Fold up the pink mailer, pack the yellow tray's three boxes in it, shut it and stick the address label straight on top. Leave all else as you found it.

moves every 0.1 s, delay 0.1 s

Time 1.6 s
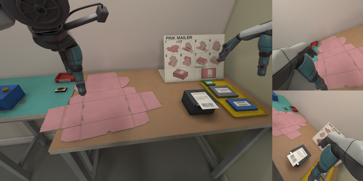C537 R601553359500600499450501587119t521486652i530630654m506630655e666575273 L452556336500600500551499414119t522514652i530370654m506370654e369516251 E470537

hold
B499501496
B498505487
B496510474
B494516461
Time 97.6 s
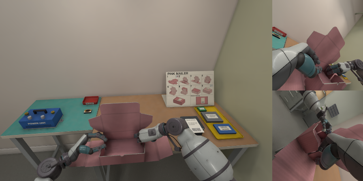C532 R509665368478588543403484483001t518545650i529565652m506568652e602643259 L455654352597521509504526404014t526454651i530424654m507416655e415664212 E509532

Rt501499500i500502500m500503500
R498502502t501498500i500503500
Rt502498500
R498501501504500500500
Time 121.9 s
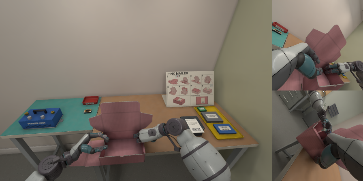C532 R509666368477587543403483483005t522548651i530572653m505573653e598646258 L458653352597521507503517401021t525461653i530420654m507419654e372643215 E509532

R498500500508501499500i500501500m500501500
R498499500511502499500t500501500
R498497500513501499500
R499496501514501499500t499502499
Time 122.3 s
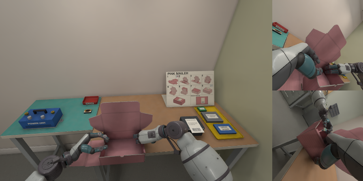C532 R509666368479583552403486483010t522545651i530575654m505575653e599648253 L458653352597521507503517401021t525461653i530420654m507419654e372643215 E509532

R499497501514502499500i500498499 Lm499501500
R499498501514502500500 Li500499500m499500500
R499499501513501500500t498495502i499502501m500502501 L501506500t496506500i500498500m499499500
R500500501508501500500t499499501i499500500m500501501 L500502500i500497500m499499500
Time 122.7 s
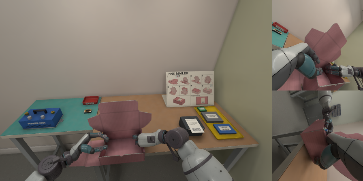C532 R509663368481569570402491482010t523545651i530574653m505575653e601651244 L458653352597521507504517401022t525461653i530420654m507418654e372643215 E509532

R500501501t500504499i499497499m500499500 L498496500t496507500m499499500
R500502501t501507498i500494498 L496490501t496507501m498499500
Ri500494499m501498500 L495486501t496505501e488489503
R500502499 L497490500t499501500e482485505
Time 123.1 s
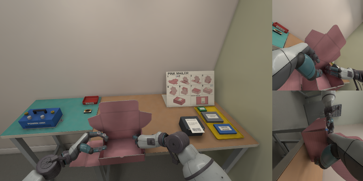C533 R509663368482565574402492483010t522545651i530575654m505575654e601652242 L457651352597521507503515401030t522467653i530417654m506417654e370641215 E509532

R500502499 Le480483508
Rt501505499m500498499 L500501499t501499500e482483508
Ri500497499 Lt501499500m501500500e483483509
Le484484509
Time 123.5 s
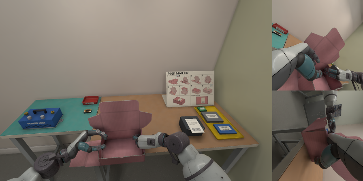C532 R509663369482565574402492483008t522546651i530573654m506574654e600652242 L456648352598521507504515401031t521468653i530417654m505417654e362634218 E509532

Ri500497499 Le486485509
L499499500t500503500i500497500m500497500e488487507
R500501500 L496496498500499500500t500506500i500493500m500494500e493491500
R500503499 L493492496500498500500t500509500i500491500m500491500e497496491
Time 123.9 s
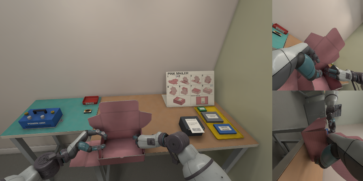C533 R509664368482565573402492483007t522546651i530572654m506574653e600652242 L456648352598521507504515401034t521469653i530415654m506415654e355626221 E509532

R500502499t501505499 L487490491500497500500t500510500i500490500m500490500e500499479
R500504499 L480494485500495499500t500511500i500490500m500489500e502500470
R500503500i500496499m500498500 L475494481500494499500t500511500i500489500m500489500e502498463
R500504500 L471495479501494499500t500511500i500489500m500489500e504497460
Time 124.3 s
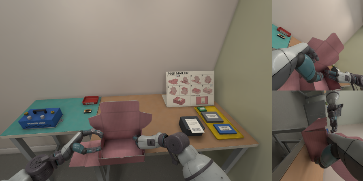C533 R509665368482565573402492483006t522547652i530572654m506574653e600652242 L449644347597520513510515402059t521482653i530402654m506402654e354625210 E509532

R500506500 L470498479501494499500t500511500i500489500m500489500e508499459
R500507500t501506498 L470501480500492498500t500511500i500490500m500489500e514503457
R500509500 L468508479501488497500t500511500i500490500m500490500e526510449
R500511500 L465515478501484497500t500511500i500489500m500490500e541518442
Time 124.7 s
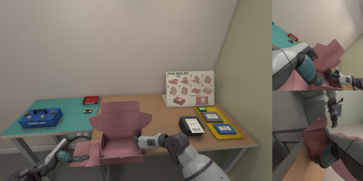C532 R509665369481565573402491483006t521547652i530572654m506573654e600652242 L438643340596519522519516403084t521494653i530389654m506389654e357624196 E509532

R500512500m500498499 L464522477501483497500t500511500i500490500m500490500e553523442
R500513500501499499500 L465528478501482497500e561525448
L470531481502482497500e567527458
L478532486502482497500e570528468
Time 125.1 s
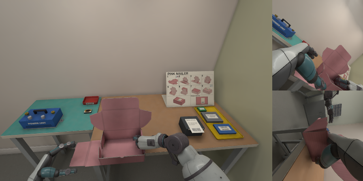C532 R509666369482566573402491483006t519547651i530572654m506573653e600652243 L421651331588515546543516411111t521508653i530376654m506377655e378633173 E509532

R500512501 L489530493501483497500e569528480
L497528498501485498500
L502527503501486498500
L502527506500486498500
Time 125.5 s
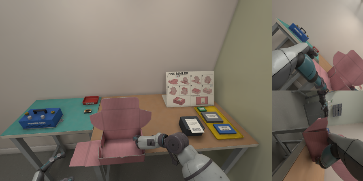C532 R509666369482567572402492483005t518547651i530572654m506573653e600652243 L414665327572511568566517427112t521508653i530376654m506376654e415647163 E509532

L503527507500487498500
L504524507501488498500e554516511
L503515505500493499500e531508508
Le509502503
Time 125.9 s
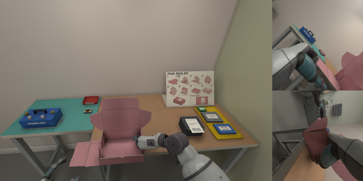C532 R509666369482567572402492483005t518547651i530572654m506573653e600652243 L414675329560508580578515440112t521508653i530376654m506376654e434653166 E509532

hold
hold
hold
hold
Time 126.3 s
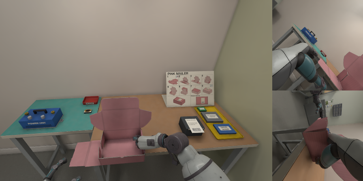C532 R509666369482567572402492483006t518547651i530572654m506573653e600652243 L414676330559508581579515441112t521508653i530376654m506376654e437653166 E509532

L501500502
hold
L500500502
L500500502
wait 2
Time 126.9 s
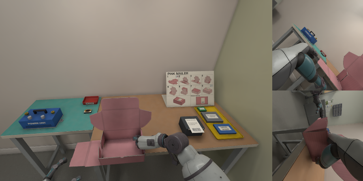C532 R509666369482567573402492483006t518547651i530572654m506573653e600652243 L415676330559508581579515441112t521508653i530376654m506376654e436653166 E509532

R500513501
R500516501
R500517501
R500518501
hold
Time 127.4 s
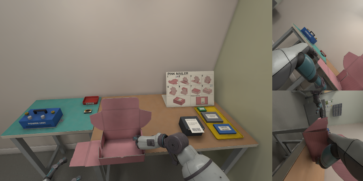C532 R509666369482567572402492484005t518547651i530572654m506573653e600652243 L415676330559508581579515441112t521508653i530376654m506376654e436653167 E509532

R500518501
hold
R500518501
hold
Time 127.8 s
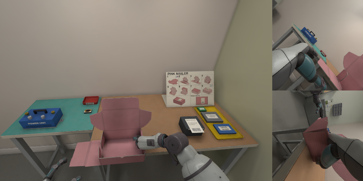C532 R509667369483567572402492484005t517547651i530572654m506573653e600652243 L415676330559508581579515441112t521508653i530376654m506376654e436653167 E509532

hold
R500518501
R500520501
R500521501
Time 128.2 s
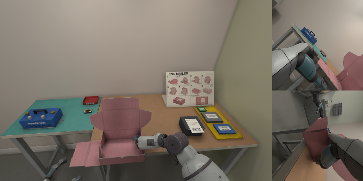C532 R509667369483568572402492484005t517547651i530572654m506573653e600652243 L415676330559508581579515441112t521508653i530376654m506376654e436653167 E509532

hold
R500521502
R500522502
hold
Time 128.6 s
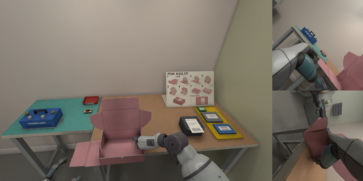C532 R509667369483568571402491484005t516547651i530572654m506573653e600652244 L415676330559508581579515441112t521508653i530376654m506376654e436653167 E509532

hold
hold
hold
hold
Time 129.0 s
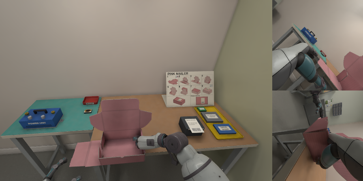C532 R509667369483569571402491485006t516547651i530572654m506573653e600652244 L415676330559508581579515441112t521508653i530376654m506376654e436653167 E509532

Rt506508498i500494498m500497499 L502504510500499500500
Rt507517495i499488496m500494498 L503507518e502508514
Rt508524491i499484494m500492497 L503507521500499500500e498508516
Ri500484494 L501505522e496507516
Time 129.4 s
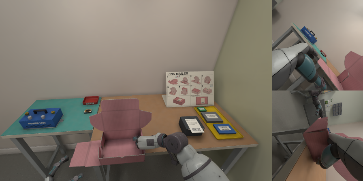C532 R509667369483569571402491485004t516547651i529571653m506572653e600652244 L415677334558508581580515442112t521508653i530376654m506376654e437655170 E509532

L499502523
L499500525t501499500i500503500m500502500
L500500521t501495500i500506500m500505500
L501497516498501500500m500505500
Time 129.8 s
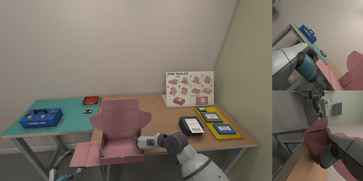C532 R509667369483569571402491485004t516548651i530571654m505572653e600652244 L415678344558507581580515442109t521507653i530379655m506377654e435659178 E509532

L502492510496502500500t500498500i500501500m499500500
L502486505495504500500t500494501i500505501m500502500
L503482503495505501500t500484502i500511501m500506500
L504479504495505501500t501473501i499518501m500510500
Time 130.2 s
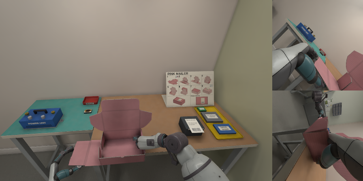C532 R509667369483569571402491485004t516548651i530571654m505572653e600652244 L416673346561512578577512438098t521501654i530385655m506381654e422657178 E509532

L507479504495507504500t501471499i499518500m500511500
L509480505496509507500i500514499m500510500
L511481506496510508500t501486497i500509498m500512499
L513481507496511508500t500519499i501490499m500501500
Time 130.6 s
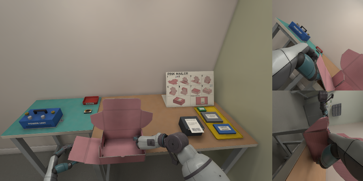C532 R509667369482568571402491484004t516548651i530571654m505572653e600652244 L420664347568521570569513429051t521472654i529406655m506395654e394646178 E509532

L515482507497512508500t501527499i500486500m500496500
L516484507497512507500t501529499
L519485507497512507500t502520498i500496500
L519486506498512507500t502512499
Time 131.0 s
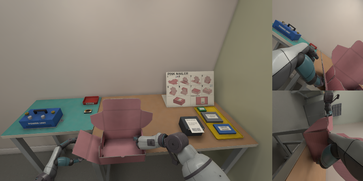C532 R509667369482568571402491484004t516548651i530571654m505572653e600652244 L427656348576532557554517418081t520495652i530394654m506393654e365630189 E509532

L512492504498508505500t502507499
Lt502502500e486486512
Lt502499500
Lt502496500
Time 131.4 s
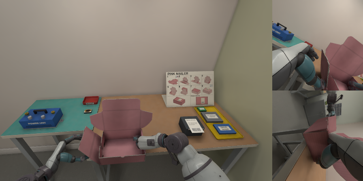C532 R509667369482568571402491484004t516548651i530571654m505572653e600652244 L431653348579538549545519413087t521501652i530393654m506393654e351618200 E509532

Lt502495501
Lt502494501
Lt502493501
L507499504500504501500t501495501i500503500m500503500
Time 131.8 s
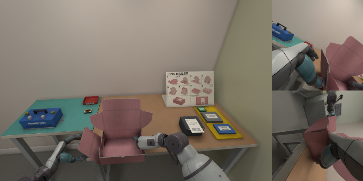C532 R509667369482568571402491484004t516548651i530571654m505572653e600652244 L431653348579538549545519413083t521496652i530393654m506393654e351618200 E509532

L520493507500511503500t500493501
L524490509500516505500m500501500
L520492508500517506500t501488500i500507500m500503500
L512496506502516506500t502481499i500512500m500506500
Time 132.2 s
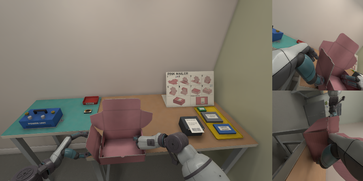C532 R509667369482568571402491484004t516548651i530571654m505572653e600652244 L439650349584542535528522406074t520490653i530396654m506395654e345612210 E509532

L505500505508514507500t503471496i500518498m500510498e507513505
L500504505512512507500t501504500i500496500m500501500
L499505504513511507500i500489501m500497501
L499504505513511507500t499513502i500489501m500499501
